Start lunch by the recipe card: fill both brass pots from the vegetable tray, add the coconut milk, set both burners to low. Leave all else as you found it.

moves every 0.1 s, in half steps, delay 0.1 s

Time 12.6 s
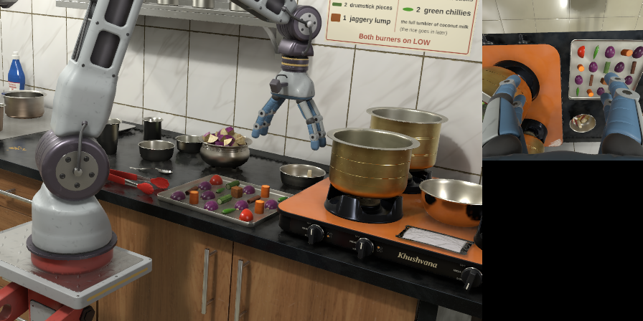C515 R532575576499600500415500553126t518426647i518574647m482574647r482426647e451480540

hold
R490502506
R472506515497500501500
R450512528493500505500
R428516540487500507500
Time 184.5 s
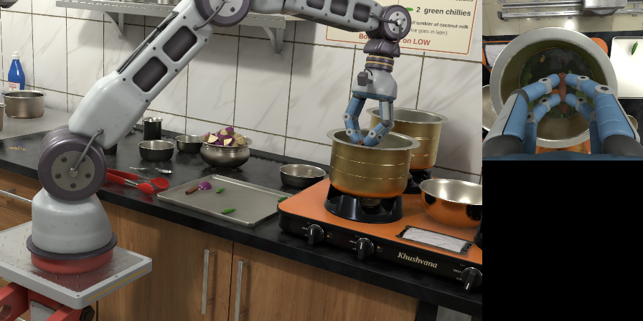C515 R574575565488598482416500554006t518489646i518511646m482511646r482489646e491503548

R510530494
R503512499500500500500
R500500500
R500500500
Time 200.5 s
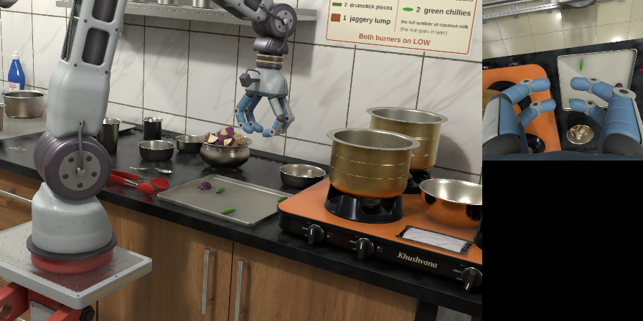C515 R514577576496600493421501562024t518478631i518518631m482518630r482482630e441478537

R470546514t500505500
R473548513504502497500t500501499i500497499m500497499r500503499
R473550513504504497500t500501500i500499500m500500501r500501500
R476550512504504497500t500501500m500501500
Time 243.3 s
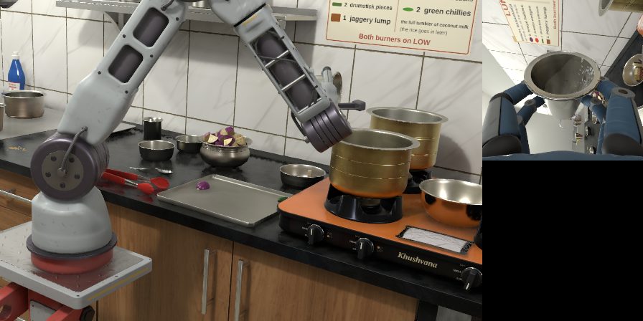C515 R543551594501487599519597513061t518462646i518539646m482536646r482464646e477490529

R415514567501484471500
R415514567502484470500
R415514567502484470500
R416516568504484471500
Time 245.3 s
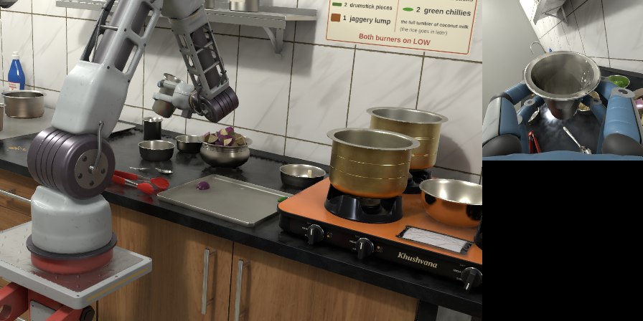C515 R452572666444513582580532550061t518462646i518539646m482536646r482464646e453488568

R417528566503486472500
R417532566503484472500
R418534564502484470500
R421536563502486470500
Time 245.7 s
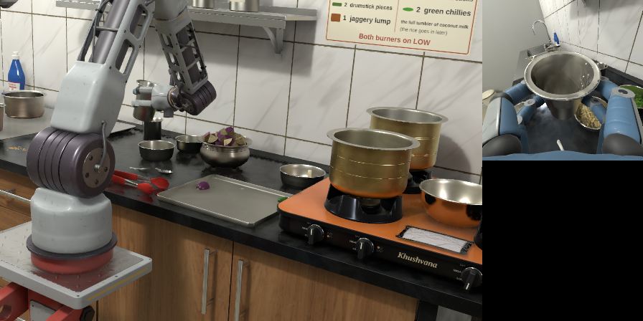C515 R434579680439525575579514560061t518462646i518539646m482536646r482464646e447491578

R421538563503488472500
R422546561502490479500
R423552559500494487500
R427560555501498494500
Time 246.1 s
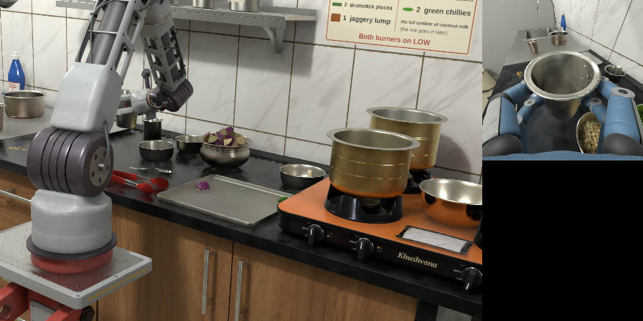C515 R417589693438534571575501566061t518462646i518539646m482536646r482464646e440497589

R434566551
R448568541500500500500
R463566528
R480556517
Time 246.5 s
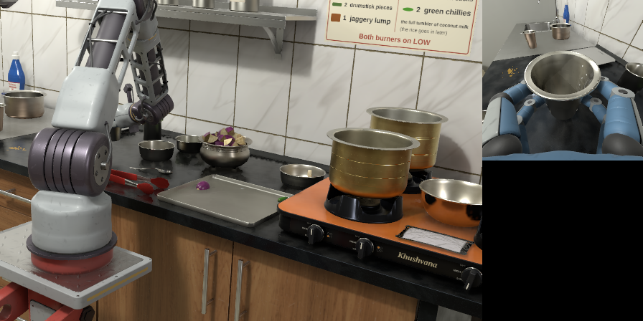C515 R406603702438534570575500567061t518462646i518539646m482536646r482464646e436506601

R491544509
R496530504
R497524501
hold
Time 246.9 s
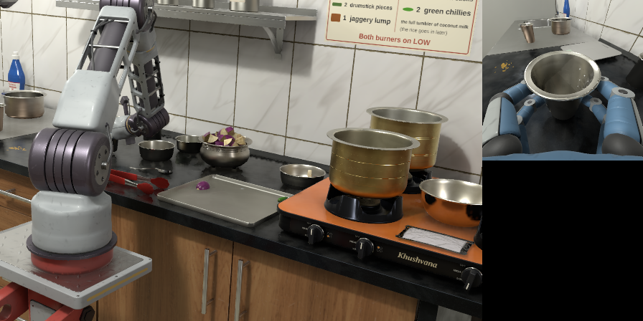C515 R404611703438534570575500566061t518462646i518539646m482536646r482464646e436511606

hold
hold
R500500500
hold
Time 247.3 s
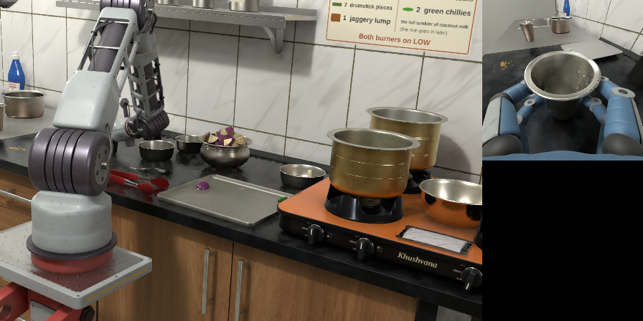C515 R404611703438534570575500566061t518462646i518539646m482536646r482464646e436512606

hold
R501498498t500511499i500485498m500485498r500515498
Rt500501500i500499500m500499500r500501500
R503498499t500499500i500501500m500501500r500499500
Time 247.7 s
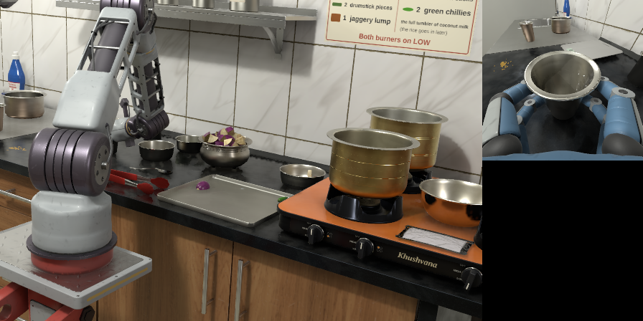C515 R404611703438534570575500566063t518461646i518540646m482537647r482463647e436511606

hold
R501498498t500499500r500499500
R503498495i500501500m500501500
R512496486t500496500i500504500m500505500r500495500
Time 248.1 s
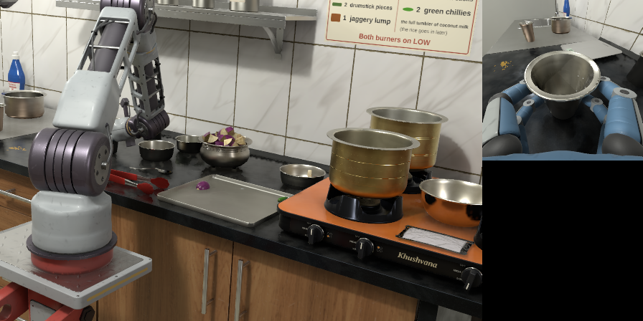C515 R405611703438534570575500566066t518459646i518542646m482538646r482461647e436511606

R524492474t500491500i500509500m500511500r500490500
R541486456t500489500i500510500m500512500r500488500
R555482440499500497500t500489500i500511500m500512500r500488500
R566480428500500491500t500490500i500511500m500511500r500489500
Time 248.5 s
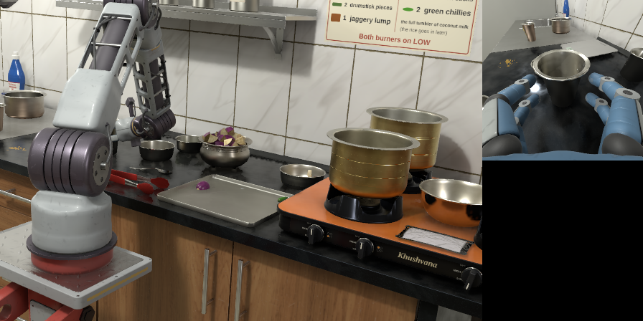C515 R413608694438535571575499566088t518448647i518552647m482550647r482450647e440506600

R571480422501500485500t500490500i500511500m500511500r500489500
R573480418501500480500t500488500i500511500m500511500r500489500
R571484417499500479500t500490500i500511500m500511500r500489500
R571486417499502479500t500492501i500511500m500511500r500489500
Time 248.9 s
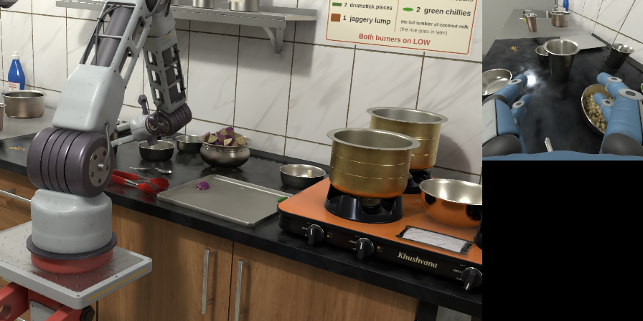C515 R428604677443542571575489566116t518434647i518566647m482564647r482436647e446497587

R572488415499502479500t500494501i500508500m500510500r500490500
R572488415500500478500t500495500
R572490415500500478500
R571492413499500479500t500498499
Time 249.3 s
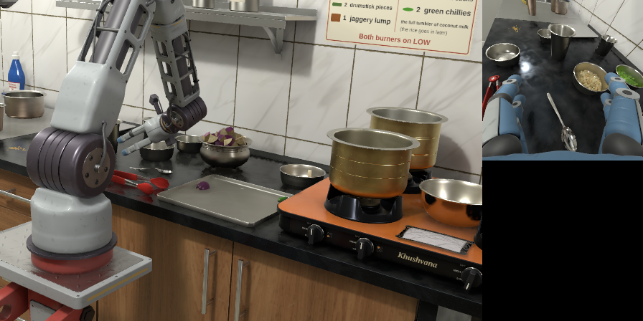C515 R443602658451549572573478565126t519427647i518574647m482574647r482426647e449489572

R569494412497502479500
R569494412497502479500
R568494414500500478500
R569496412500500478500
